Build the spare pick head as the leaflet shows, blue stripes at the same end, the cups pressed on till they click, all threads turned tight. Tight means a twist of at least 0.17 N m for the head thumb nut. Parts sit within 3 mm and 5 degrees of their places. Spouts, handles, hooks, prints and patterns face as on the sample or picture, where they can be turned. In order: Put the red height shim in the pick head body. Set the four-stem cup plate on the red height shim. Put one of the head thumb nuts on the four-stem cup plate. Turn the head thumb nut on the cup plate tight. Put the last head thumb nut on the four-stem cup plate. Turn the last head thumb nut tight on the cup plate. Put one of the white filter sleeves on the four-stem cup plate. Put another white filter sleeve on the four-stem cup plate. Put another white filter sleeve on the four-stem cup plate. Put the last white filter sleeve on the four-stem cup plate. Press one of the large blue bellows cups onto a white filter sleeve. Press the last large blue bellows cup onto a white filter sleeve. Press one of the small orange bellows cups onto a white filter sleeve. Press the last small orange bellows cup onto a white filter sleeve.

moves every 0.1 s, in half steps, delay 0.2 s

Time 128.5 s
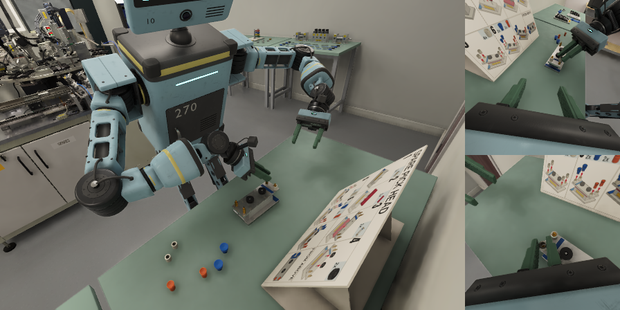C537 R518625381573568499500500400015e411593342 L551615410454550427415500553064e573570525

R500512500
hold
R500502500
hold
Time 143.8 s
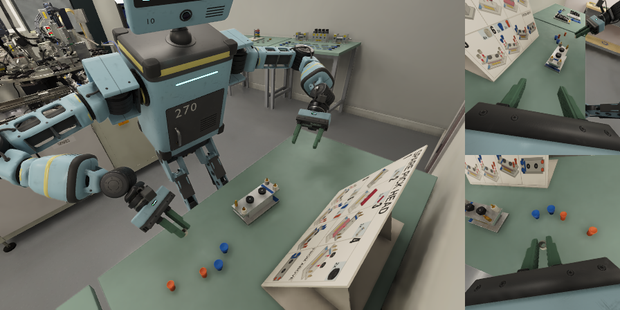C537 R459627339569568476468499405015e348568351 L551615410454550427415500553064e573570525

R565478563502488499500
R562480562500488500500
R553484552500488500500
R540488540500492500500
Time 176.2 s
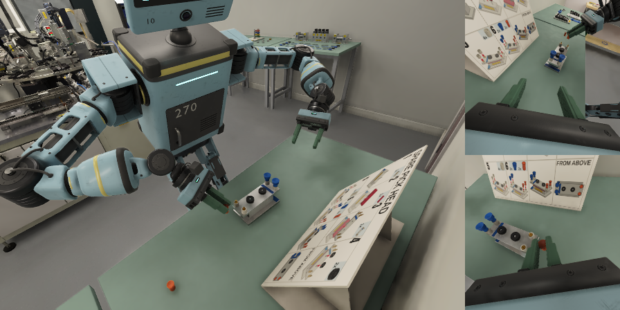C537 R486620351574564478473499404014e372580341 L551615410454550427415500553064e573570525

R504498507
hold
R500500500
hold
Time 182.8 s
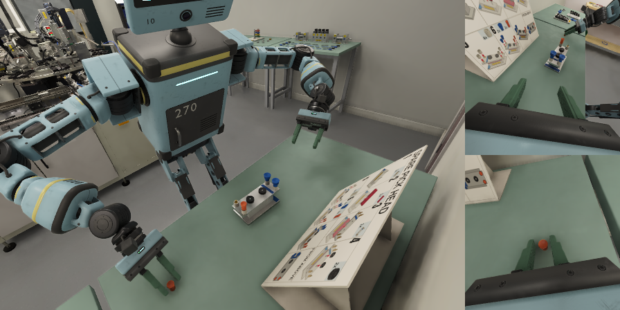C537 R450639305561566456443499418029e349571351 L551615410454550427415500553064e573570525

hold
R500500500500500500479
hold
hold
hold
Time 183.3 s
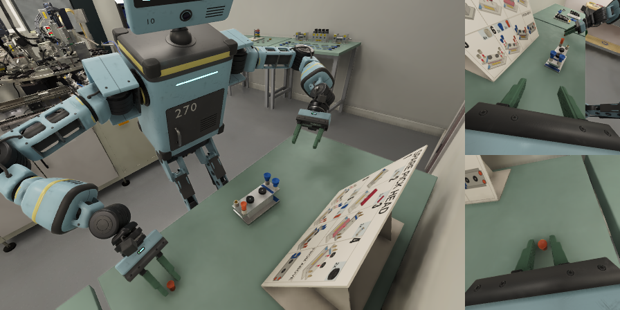C537 R450639305561566456443499418020e349571351 L551615410454550427415500553064e573570525

hold
hold
R503486503
R505470509
R515458527500494500500
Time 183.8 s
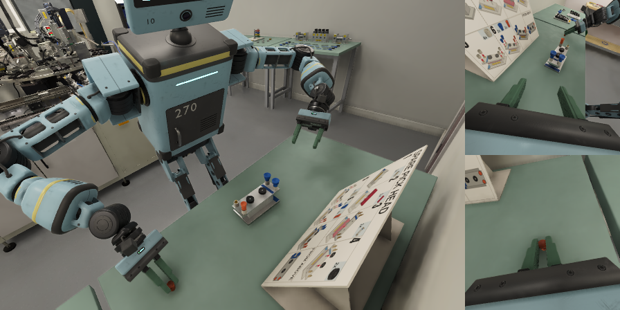C537 R450638305561566456443499418014e349571351 L551615409454550427415500553064e573570525

R528454550500488500500
R541460571500482500500
R550468584500480500500
R555474593502478499500
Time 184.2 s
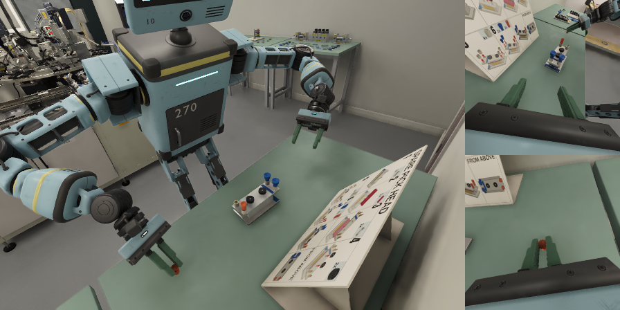C537 R456629315565566461449499414014e348569352 L551615410454550427415500553064e573570525

R554478596503478500500
R554482596501478502500e537514478
R554480596500478500500
R554480596500478500500
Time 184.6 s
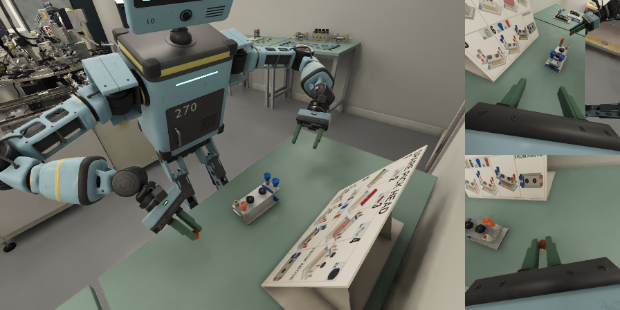C537 R468624336570566473464499407014e354572348 L551615410454550427415500553064e573570525

R552482593500478500500
R543484577500482500500
R533486556502488499500
R520492535502492499500
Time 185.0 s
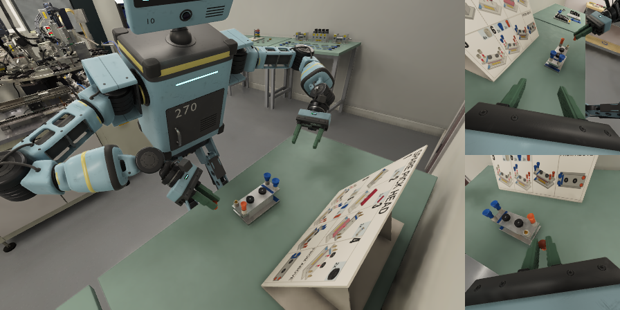C537 R479620356573566483479499402014e365577343 L551615410454550427415500553064e573570525

R510496518500494500500e516500494
R504498507e510494496
hold
hold
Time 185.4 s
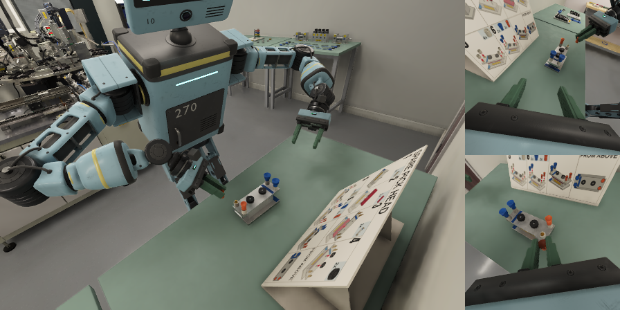C537 R482618361574566487483499401014e369578342 L551615409454550427415500553064e573570525

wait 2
R510500499
R521500497
R536500493
R544502493
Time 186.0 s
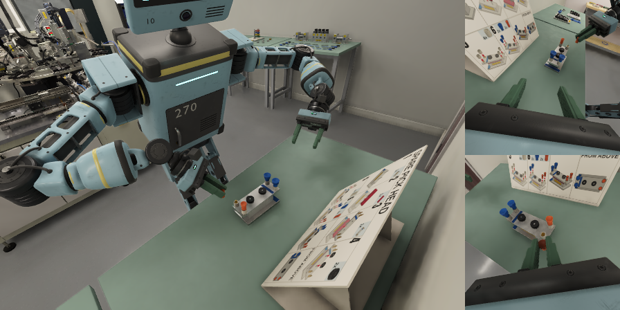C537 R483618361574566487483499401014e371579341 L551615410454550427415500553064e573570525

R537506494
R520508496
R507510499
R503510500
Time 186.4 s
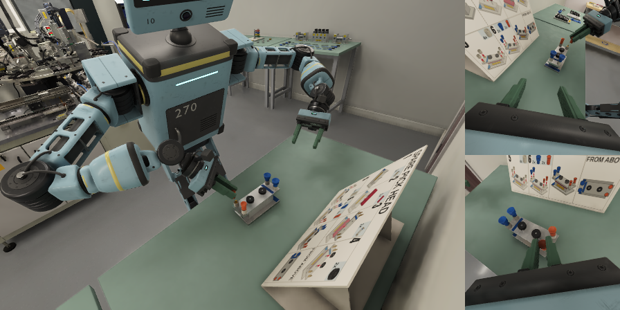C537 R492620359574566487483499401014e378582340 L551615409454550427415500553064e573570525

R502510499
R500512500
R498518501
R498522501
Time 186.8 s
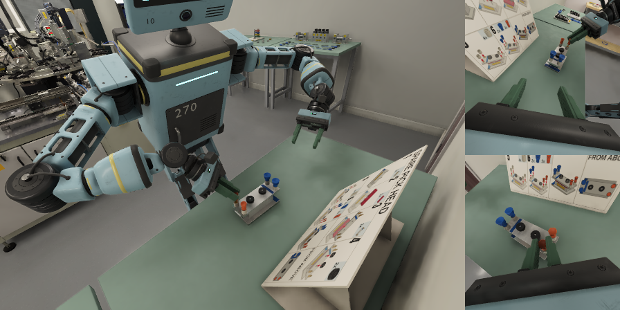C537 R492622359574566487483499401014e379583340 L551615409454550427415500553064e573570525

R500520500
R499522498
R499524498
hold
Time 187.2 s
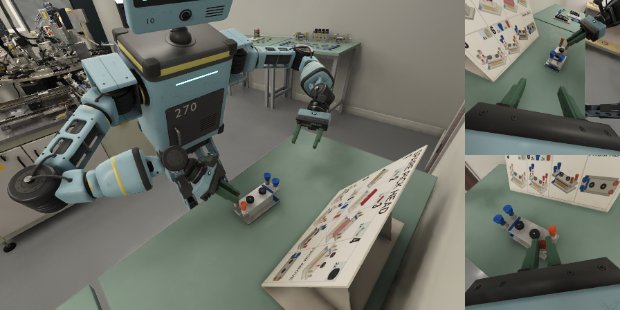C537 R492624359575565487483499401014e378585341 L551615410454550427415500553064e573570525

hold
R500510500
R498500501e506490495
R498498501
hold
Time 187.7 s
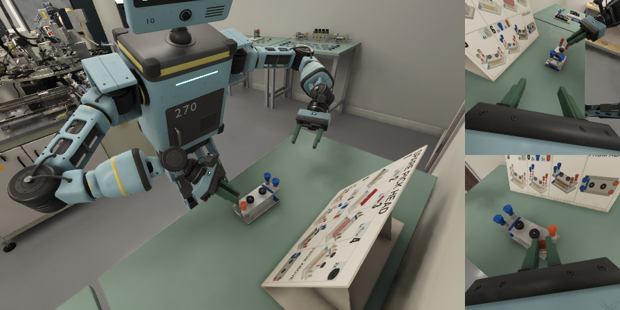C537 R492624359574565487483499401014e378584340 L551615410454550427415500553064e573570525

hold
hold
R500498500500500500510
hold
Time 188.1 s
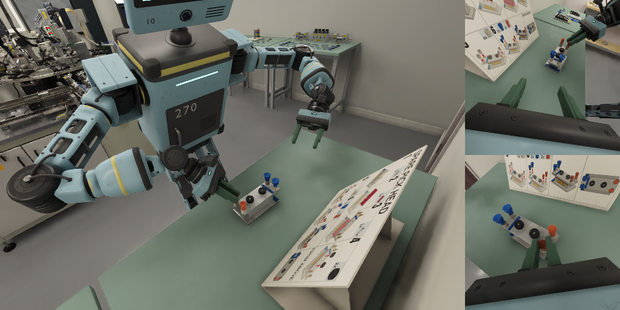C537 R492624359574566487483499401014e379583340 L551615410454550427415500553064e573570525

hold
hold
R499498498
R499480498
R500464500
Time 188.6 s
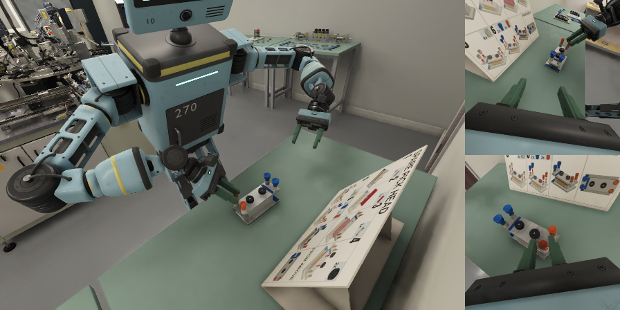C537 R492623359574566487483499401024e378583340 L551615410454550427415500553064e573570525

R501474502
hold
R500500500
hold
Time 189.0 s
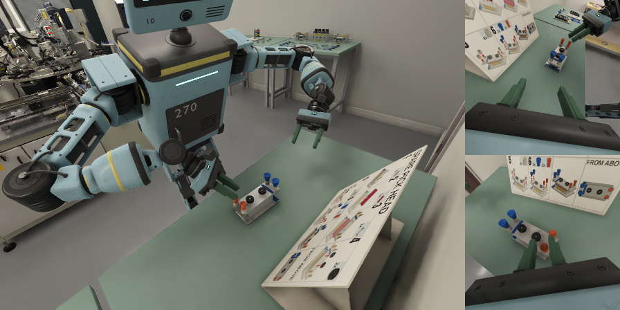C537 R492618359574566487483499401024e379581339 L551615410454550427415500553064e573570525

R499500498500500500535
R492494494
R484488488
R472478480
R462468472
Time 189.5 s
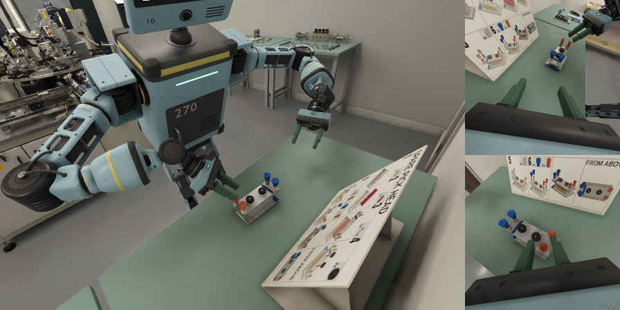C537 R491617358574566487483499401047e376580340 L551615410454550427415500553064e573570525

R451460465
R447458464
R455462467
R468472475
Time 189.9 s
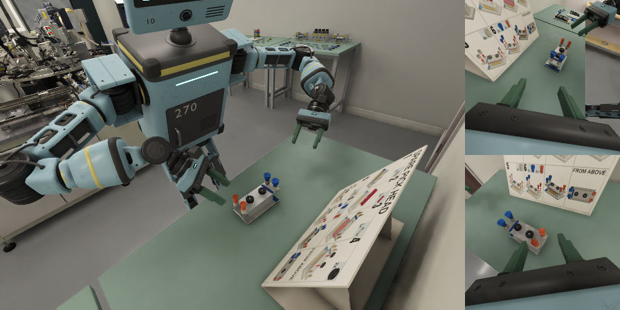C537 R481610352574566487483499401059e363571343 L551615409454550427415500553064e573570525

R478484484
R488492489
R496496495
hold
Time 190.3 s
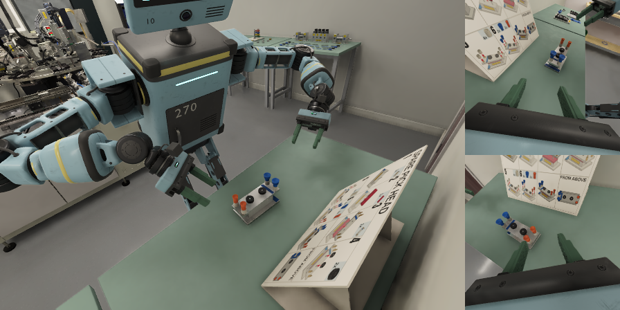C537 R475604347574566487483499401059e357567345 L551615410454550427415500553064e573570525

hold
hold
hold
hold
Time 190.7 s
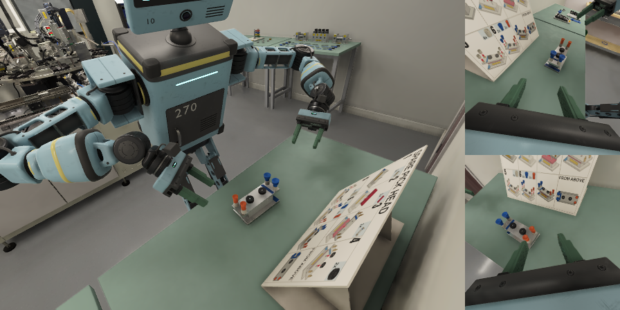C537 R474604347574566487483499401059e357567346 L551615410454550427415500553064e573570525

hold
hold
hold
hold
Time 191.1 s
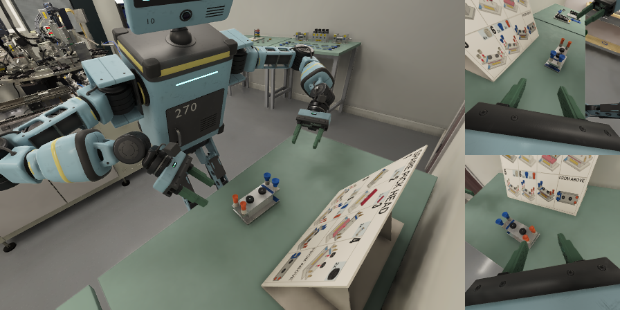C537 R474604347574566487483499401059e357567346 L551615409454550427415500553064e573570525

hold
hold
hold
hold
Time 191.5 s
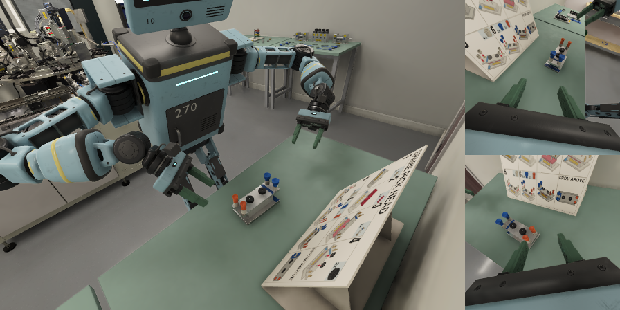C537 R474604347574566487483499401059e357567346 L551615409454550427415500553064e573570525

done
